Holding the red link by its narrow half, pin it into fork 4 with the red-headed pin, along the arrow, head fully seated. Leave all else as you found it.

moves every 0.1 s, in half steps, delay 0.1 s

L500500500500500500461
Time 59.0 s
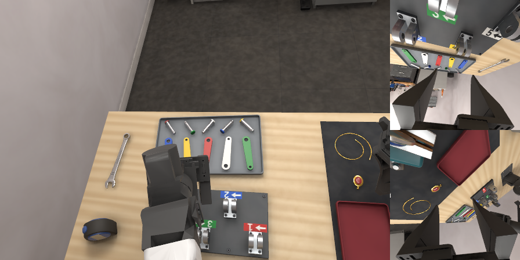C560 R575656298442581493452458423075 L469655299486577562401490491075

R491486499510498504500 L504496512501504498500
R478466501525496509460 L513492532504510498500
R450448502545494518460 L522494551504512493500
R414432506563490527469 L529496574505514491500
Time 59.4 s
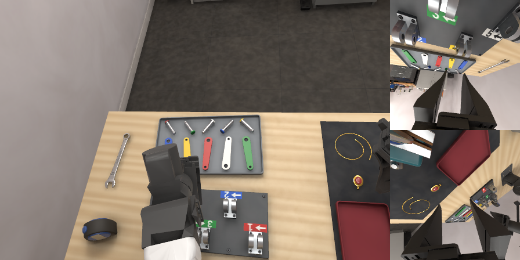C560 R573655298440580496454461420041 L470656299488579561401491492036

R382428512576488533500 L537496593508514491500
R359436523582488539500 L539498604509514489500
R341460536585488538500 L540504610509512489500
R334486543586488536500 L542508611509512489500
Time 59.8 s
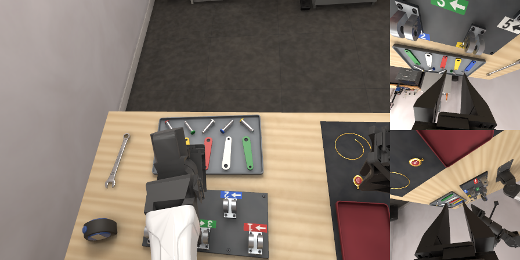C560 R559647295430571510466480408033 L473659308494580559400493499036

R328494546588488536500 L540512610509512489500
R321494549591490540500 L540514607509512489500
R320496548592490541500 L536514598508510491500
R322494545593488543500 L531512587509512494500
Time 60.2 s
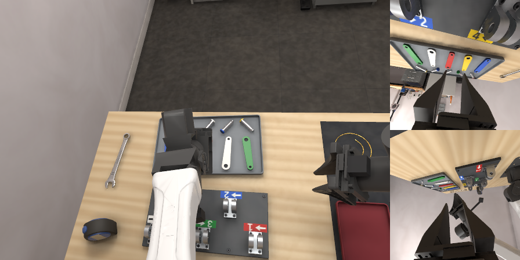C560 R537648296419554524477508403033 L478663319500582558400497504036

R324478544594488549500 L528510573509512496500
R326458543597488555500 L523510561509512496500
R342450534592486557500 L521512550508512498500
R369444522582484553500 L516516538507510497500
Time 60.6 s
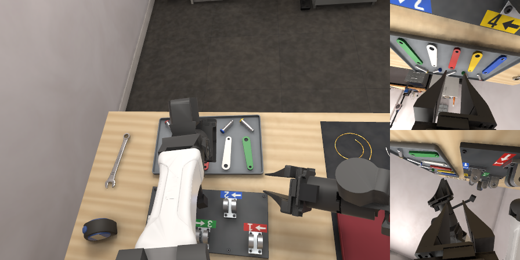C560 R513653299410530531481538409033 L480667327503582558400498508036

R399432515569486548500 L515520526504510498500
R427424511558488543500 L512524515501508498500
R455438508544492535500 L509526508499508497500
R479466503533494523500 L505526503
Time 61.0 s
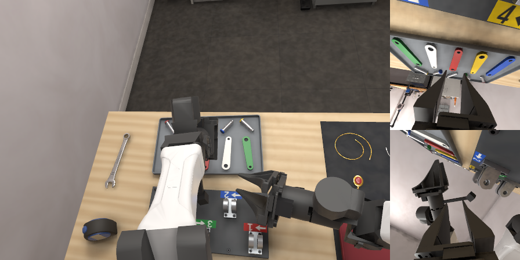C560 R500652300405508530480558421033 L481670330505581558400499509036

R491492499 L504524500
hold
R498504496 L503514499498504499500
R501498498507498504500 L502506501500502500500
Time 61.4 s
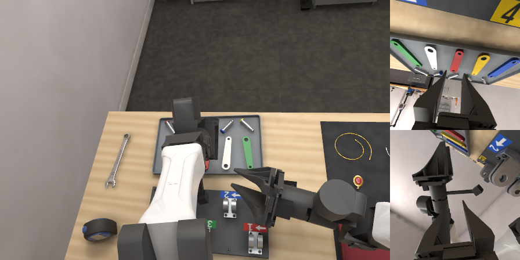C560 R499648301404497529475563427033 L481671330506581558401500511036

R500498500 L501502503
R501500498
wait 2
L501520498499498502500
L502538497499494502500
L500548496
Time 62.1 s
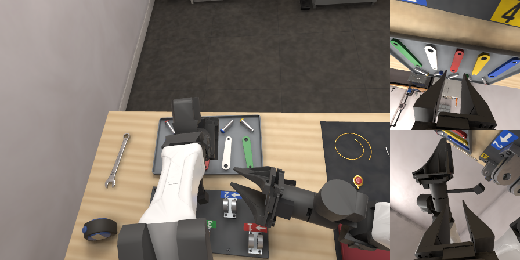C560 R499647302405495530474564427033 L481671330506581558401500511036

L500556493
L501550494
L504538500
L504528505
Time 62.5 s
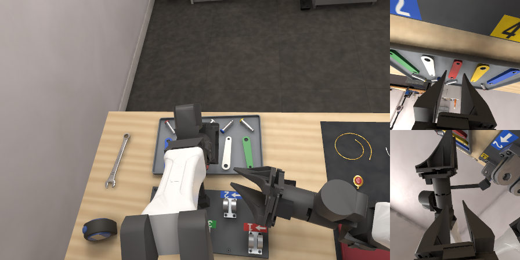C560 R499647302405495530474564427033 L481677329505582557400499509036

L503522507
L502520504
hold
hold
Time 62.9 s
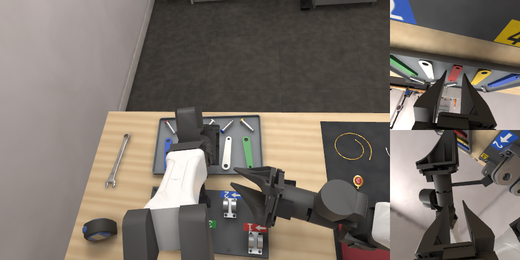C560 R499647302405495530474564427033 L481678330504581558400499509036

hold
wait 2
L503518495497498501479
hold
hold
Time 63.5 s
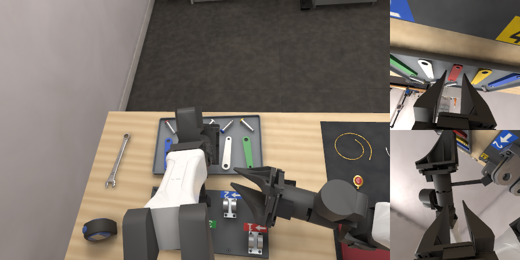C560 R499647302405495530474564427033 L481678330504581559400499509029

L501518494496498500495
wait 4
R501498498502500501500 L497466498502496497500
R498494499 L492420497505492489500
R492500502499502502500 L490394486498482473500
R482510503496502500500 L490376478490472456500
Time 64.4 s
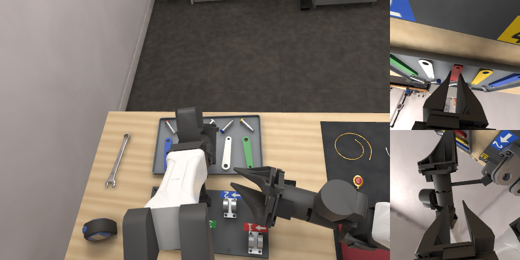C560 R499647302405495530474564427033 L481678330505581558400500508018

R474510505 L492390471477462441500
R465510507 L501426456463458430500
R461512506494502499500 L513456437451458423500
R462518505 L521470428446458417500
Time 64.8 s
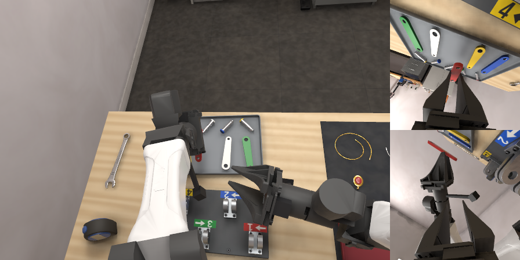C560 R496645302405493530473563428033 L476661329512581557402520492018

R466522502493502496500 L524470430447456415500
R467522503 L524460438451456416500
R472522504 L524450446455454416500
R475524503 L523446455458454415500
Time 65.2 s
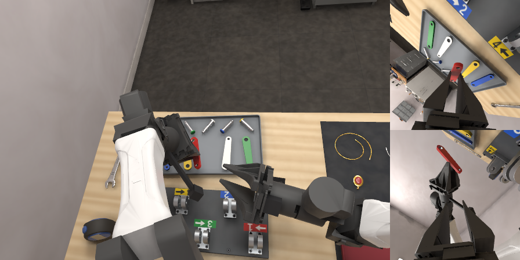C560 R492644303405493530472563427033 L476659320530585543418545466018

R477522502 L524448461460454416500
R478522501493502496500 L524450465462454418500
R478522501 L527460465463458423500
R481522500 L529468468465464431500
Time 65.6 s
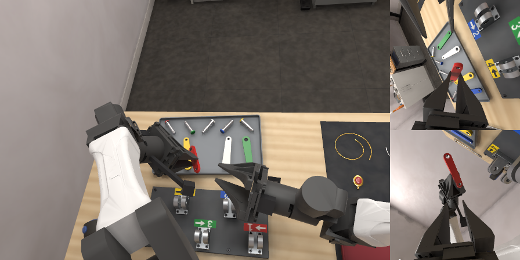C560 R490644303405493530472563427033 L476655315546581537441559445018

R481524500 L526474476472470443500
R483522501 L524480484477476453500
L522486490482482461500
R486524500495502497500 L519488493487486468500
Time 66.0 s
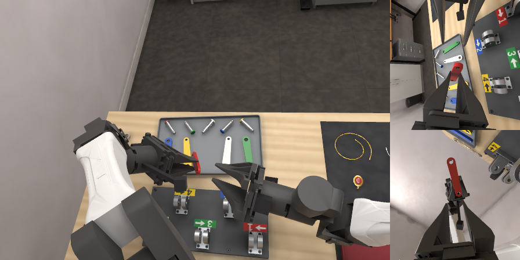C560 R489644303405493530472562427033 L477652311559573535464562431018

L514492497490488475500
R488524500 L511492497
R491514499497500498500 L507490500497494486500
R496504500500500500500 L505488503501496491500
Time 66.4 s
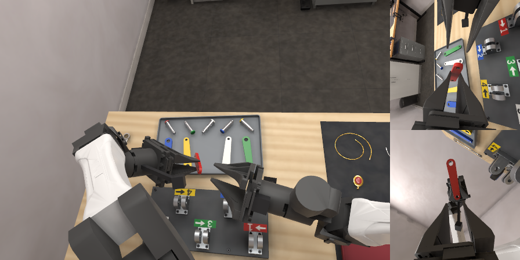C560 R488645303405493531472562427033 L479652311563570535471562427018

R496500500
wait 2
R479514511502498497500
R462524519506496494500
R449526522507496493500
R443532516
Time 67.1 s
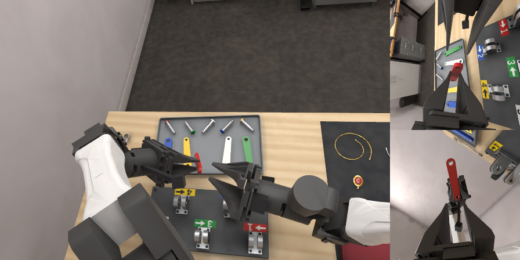C560 R487643305405491530471563428033 L479652311563569535472563427018

R454538509
R466536505500498488500
R476530504
hold
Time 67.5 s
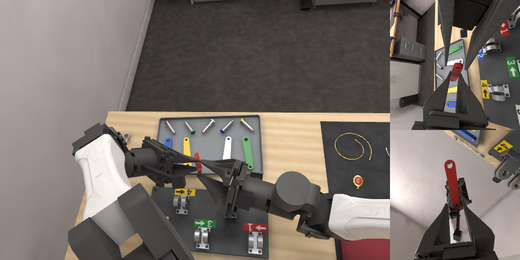C560 R481645306405492530472564428033 L479652311563569535472563427018

R490516501499498494500
R494510499499498497500
R496508500
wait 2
R495508497499498497480
hold
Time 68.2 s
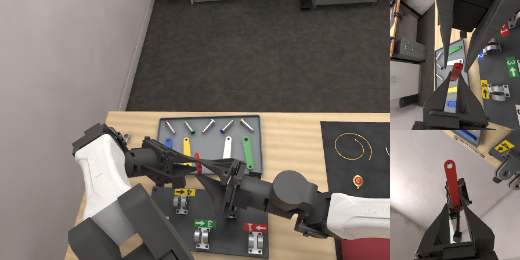C560 R480644307405492530472564428033 L479652311563569535472563427018

hold
R496506500501500498494
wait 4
L504490500500498496512
hold
hold
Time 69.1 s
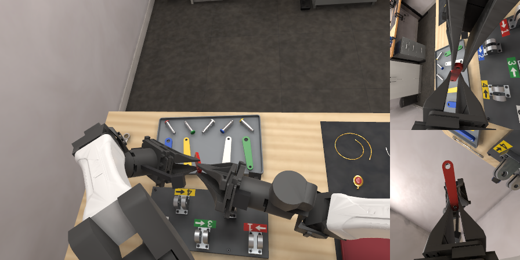C560 R480645306405493529473564428016 L479651311563569536472563428027

hold
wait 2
R497488501502500504500 L478486501499500502500
R499470502503500507500 L455482508498504511493
R501446506498498511500 L436486536495510527500
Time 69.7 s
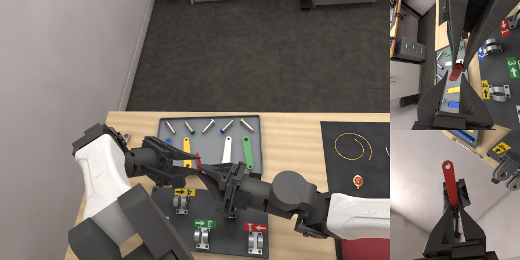C560 R480645306405493529474564428016 L479651311563569535472563427030

R502424508488496512500 L421500567492518544500
R507416500470492507500 L421524597493522561500
R514406490450488502500 L427546615494526571500
R522388480434486499500 L437566621491526575500
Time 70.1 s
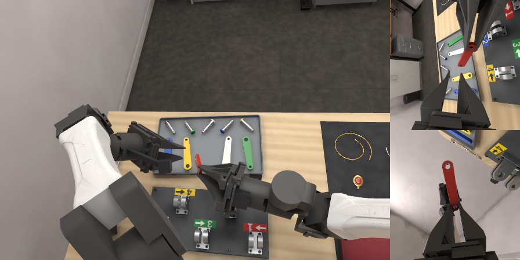C560 R480646307404496529475561425016 L469648319555577534461559429023

R527378472423486499500 L440576620490524576500
R529382461415484497500 L437584621491524579500
R533404454409482491500 L436586618493526580500
R536430449405480486500 L441586611494524578500
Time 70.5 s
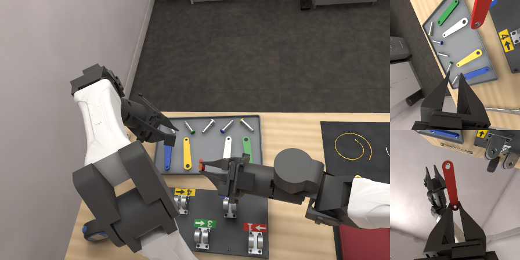C560 R483636305403507524480538410016 L463655336533591526435542436023

R538456446404480481500 L446582598494524574500
R532500452408484474500 L453572579495520565500
R525532456416486472500 L458562561494516555500
R519534462430488476500 L466558536493512542500
